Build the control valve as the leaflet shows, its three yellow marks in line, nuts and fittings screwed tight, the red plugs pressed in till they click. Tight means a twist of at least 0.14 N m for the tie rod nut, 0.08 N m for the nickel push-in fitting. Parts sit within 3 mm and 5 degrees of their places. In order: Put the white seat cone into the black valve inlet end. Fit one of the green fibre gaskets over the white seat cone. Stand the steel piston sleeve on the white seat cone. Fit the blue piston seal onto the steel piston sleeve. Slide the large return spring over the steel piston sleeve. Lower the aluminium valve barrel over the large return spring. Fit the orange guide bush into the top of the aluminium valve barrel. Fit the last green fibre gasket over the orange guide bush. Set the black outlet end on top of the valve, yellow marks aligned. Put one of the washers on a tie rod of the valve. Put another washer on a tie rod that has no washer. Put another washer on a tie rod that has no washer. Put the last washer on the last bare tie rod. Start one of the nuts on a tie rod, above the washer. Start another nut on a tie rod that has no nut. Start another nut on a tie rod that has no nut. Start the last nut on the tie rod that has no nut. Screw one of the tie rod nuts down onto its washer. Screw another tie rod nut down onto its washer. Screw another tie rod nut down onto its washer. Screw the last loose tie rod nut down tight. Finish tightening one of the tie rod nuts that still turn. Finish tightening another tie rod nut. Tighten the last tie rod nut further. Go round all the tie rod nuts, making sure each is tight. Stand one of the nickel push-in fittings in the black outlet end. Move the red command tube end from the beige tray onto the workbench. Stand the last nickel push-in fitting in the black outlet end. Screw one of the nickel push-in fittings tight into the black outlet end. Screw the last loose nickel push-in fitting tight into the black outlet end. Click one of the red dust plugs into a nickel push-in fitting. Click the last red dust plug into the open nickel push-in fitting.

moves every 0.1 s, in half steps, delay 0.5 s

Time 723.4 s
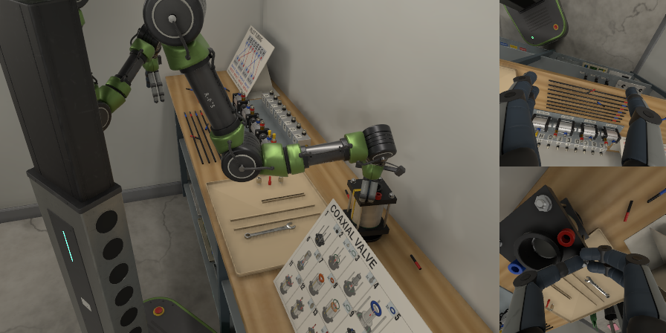C533 R586689490500600500469499405000t500492629i512505629m488513632e494641470 L409662619500600500456500590126t500575645i512426647m488426647e376647539

R496498499500538500500t500509494i500498499m500488494
R497498497500560500500
R495498496500574500500t500510493i500497499m500487493
R495500496501568498500
R495500496501546498500t500511492m500486492
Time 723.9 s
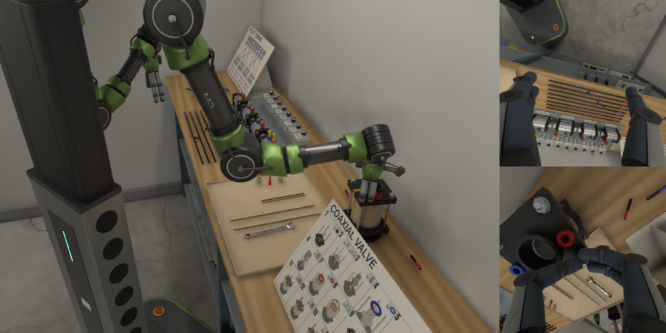C533 R586689490500600499468499405000t500492629i512503627m488513632e494641470 L409662619500600500456500590126t500575645i512426647m488426647e376647539

hold
Rt500512491i500497498m500485492
hold
hold
